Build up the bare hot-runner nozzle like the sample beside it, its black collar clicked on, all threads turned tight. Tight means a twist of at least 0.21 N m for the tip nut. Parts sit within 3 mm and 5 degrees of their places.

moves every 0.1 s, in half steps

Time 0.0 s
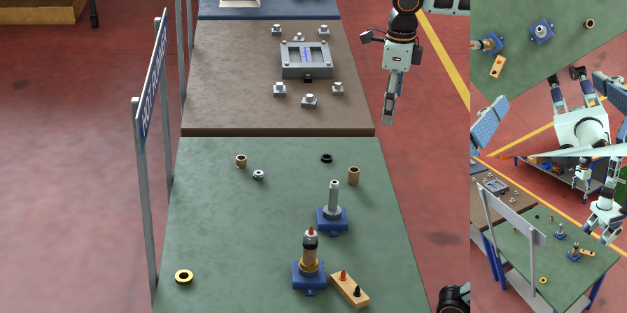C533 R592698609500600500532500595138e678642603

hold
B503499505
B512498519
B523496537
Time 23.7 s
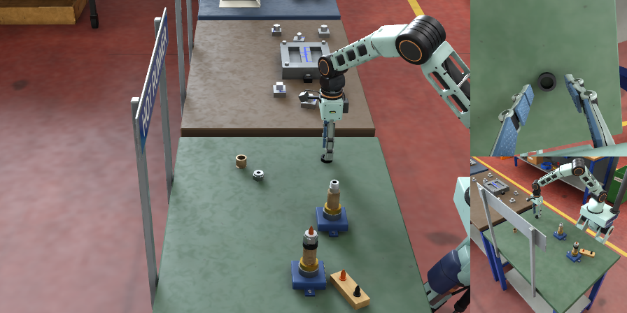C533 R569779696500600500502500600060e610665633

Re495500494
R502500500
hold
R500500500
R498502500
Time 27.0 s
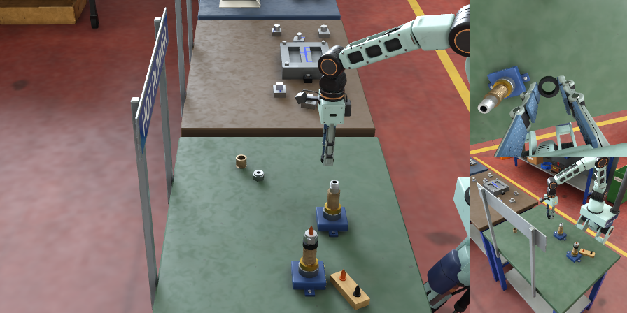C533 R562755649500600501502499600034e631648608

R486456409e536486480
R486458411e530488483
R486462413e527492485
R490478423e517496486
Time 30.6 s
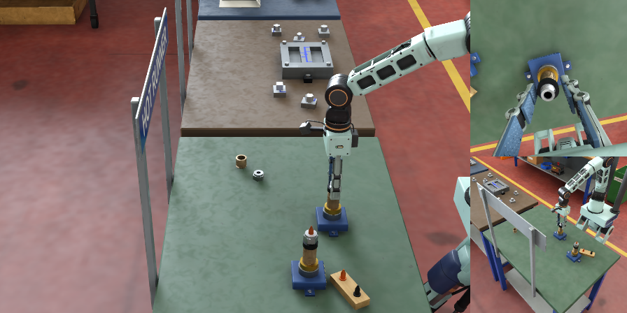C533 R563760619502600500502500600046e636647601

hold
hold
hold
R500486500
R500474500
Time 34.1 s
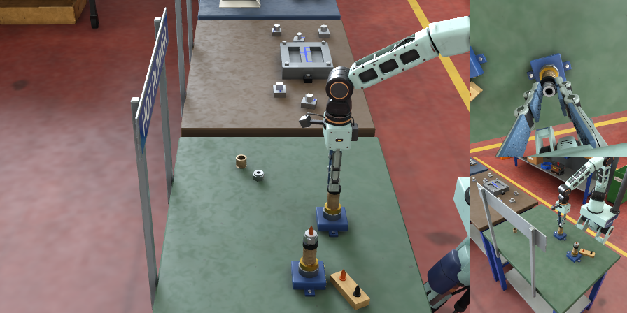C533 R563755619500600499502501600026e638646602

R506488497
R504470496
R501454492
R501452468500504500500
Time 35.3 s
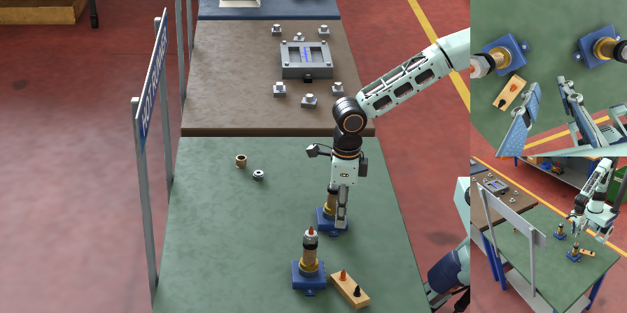C533 R563758581501600500520499598032e638647592

R498546408500514502500e480520448
R501542415498512500500e482520450
R500538430498510500500
R499528450498508500500
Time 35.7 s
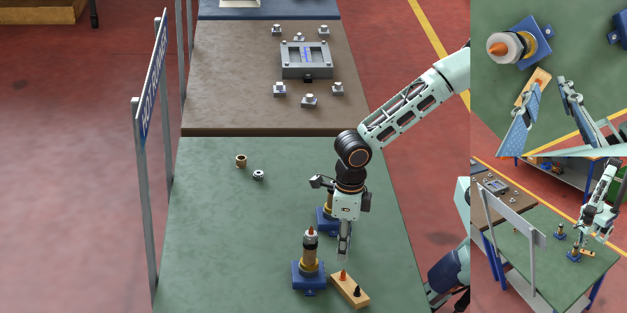C533 R563768563501600501529499596032e634652582

R499516468
R500508482500502502500
R501504492
hold
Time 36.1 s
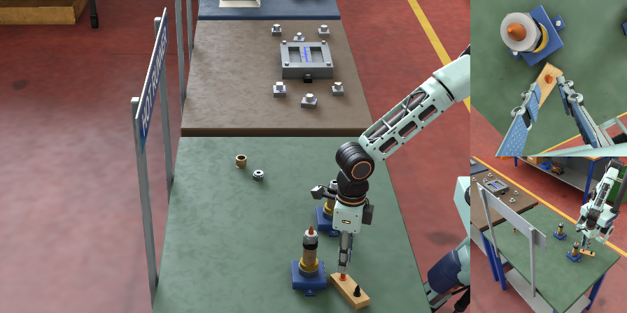C533 R563770558500600501531499595032e633653579

hold
hold
hold
R500512500
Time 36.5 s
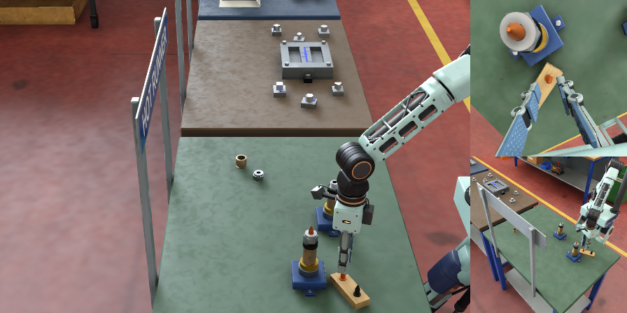C533 R563770558500600501531499595032e633653579

R500526502498500500500
R500534502
R500532500
R500524498
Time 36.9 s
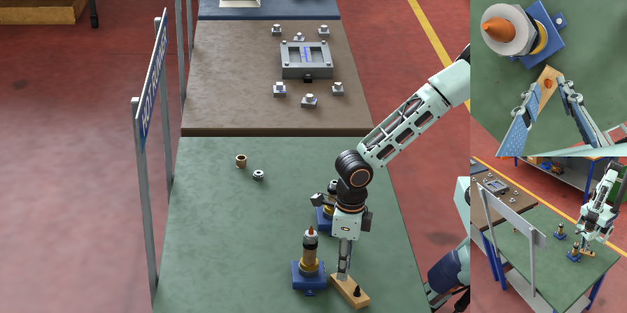C533 R563777558500600500531500595032e630655577

R500516500
R500510502
hold
R500502500
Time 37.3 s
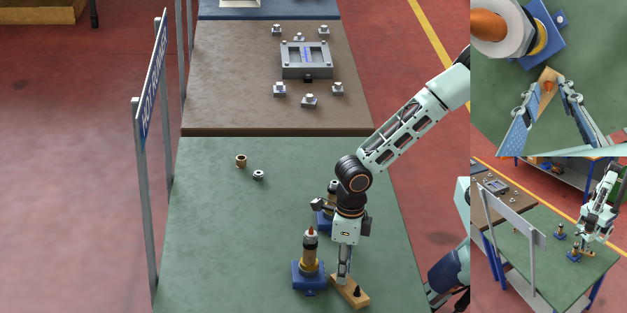C533 R563779558500600500531500595032e629656577

hold
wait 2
R500500500500500500468
hold
hold
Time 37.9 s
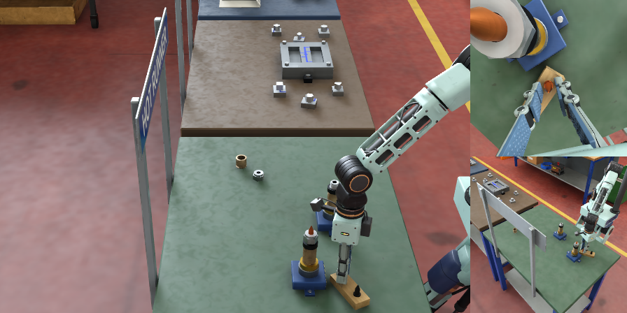C533 R563779558500600500531500595019e629656577

hold
hold
hold
R500490500
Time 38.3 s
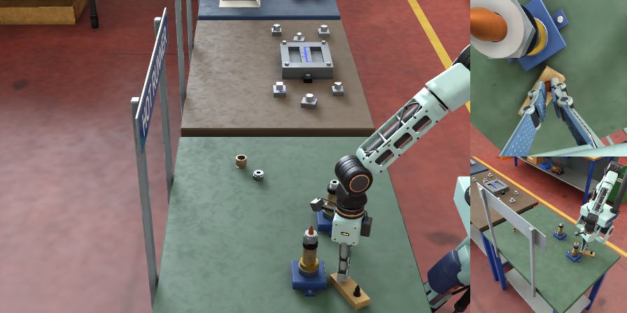C533 R563779558500600500531500595011e629656577

R500470500
R499456510
R499450530
R498448555
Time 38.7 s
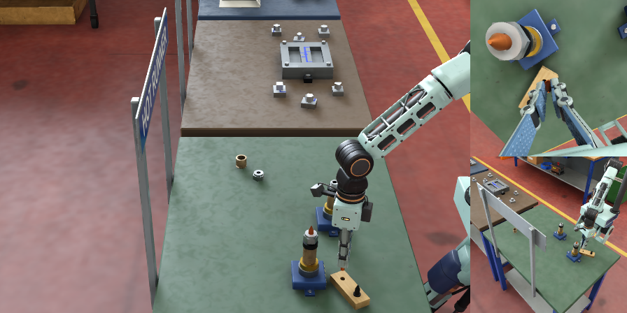C533 R563770563500600500531500595011e633652581

R498448577
R499450585
R500450589
R497450587
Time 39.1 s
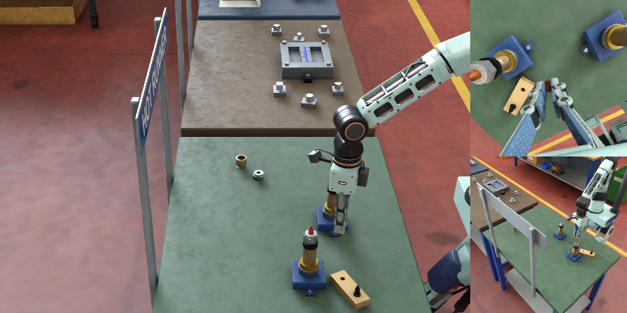C533 R562758582500600499531501595011e638647591

R497450587
R499450587
R499450587
R498448589
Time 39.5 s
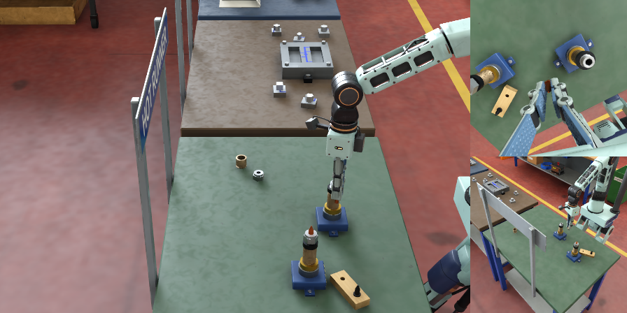C533 R562747601500600499531501595011e643644599

R498450589
R499464581
R498480573
R497500551
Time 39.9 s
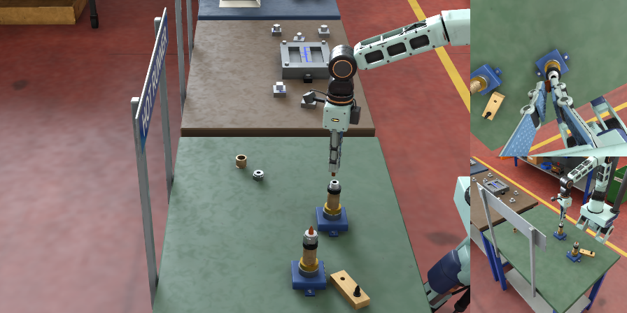C533 R562740618500600499531501595011e644643604

R499518524
R501522506
R500512500
R500504500
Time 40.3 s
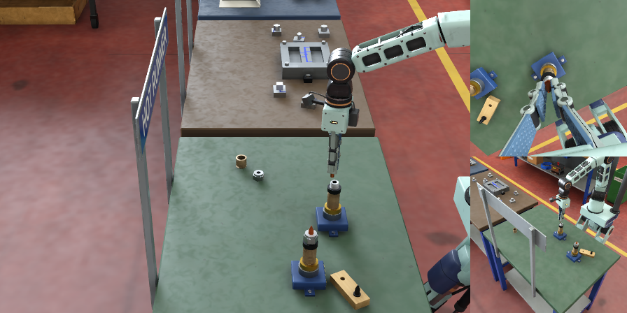C533 R562744620500600500531500595011e643644604

R500502500
hold
hold
hold
R508506495
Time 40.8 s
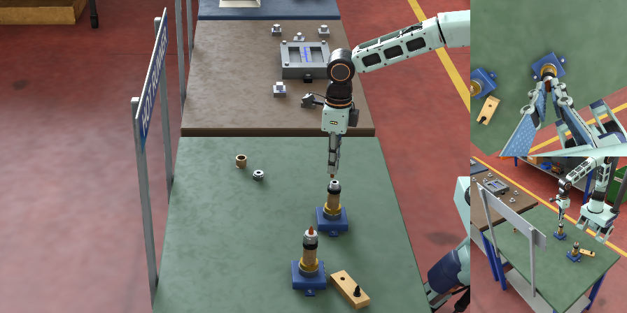C533 R562744620500600500531500595011e642644604

R513510491500500498500
R509514493
R504516498
R500518500
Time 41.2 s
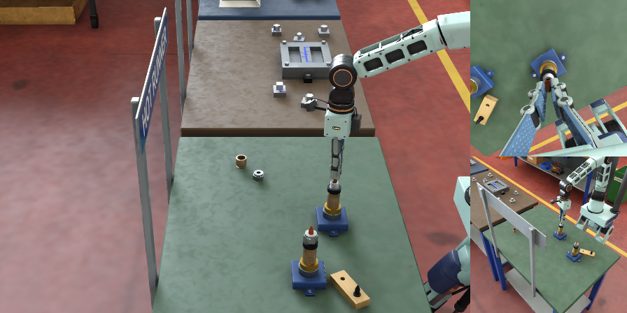C533 R564747618501600500531500595011e643644604

R500516500e493502489
R500516500
R500514498500500500517
R502508500
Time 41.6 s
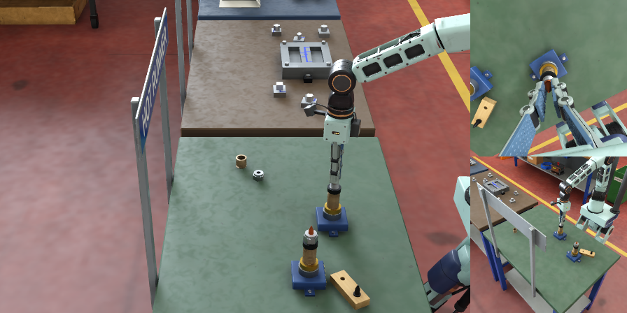C533 R564751618501600500531500595016e641644602

hold
R500500500
hold
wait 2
R500476500
